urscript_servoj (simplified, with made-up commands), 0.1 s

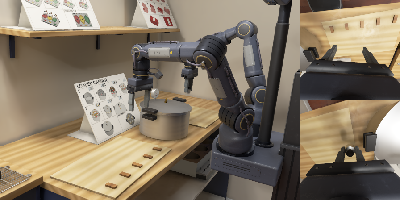R joints -29 22 -35 95 -8 65 7, 457 -251 200, 0 1 -100, 13 99 1, 31. L joints 59 22 66 92 -41 83 3, 431 341 233, 0 0 -100, 17 98 0, 84. Torso joints 537. Base. Camera -241 1505 613, 46 -85 -25, -87 -49 7
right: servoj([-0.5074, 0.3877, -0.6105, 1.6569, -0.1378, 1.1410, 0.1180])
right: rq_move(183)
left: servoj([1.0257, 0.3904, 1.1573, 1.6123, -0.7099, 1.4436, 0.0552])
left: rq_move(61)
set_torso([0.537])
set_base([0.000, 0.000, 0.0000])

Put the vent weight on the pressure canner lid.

right: servoj([-0.5897, 0.3947, -0.5635, 1.5890, -0.1452, 1.2387, 0.1558])
right: rq_move(211)
set_base([0.000, 0.000, -0.0005])
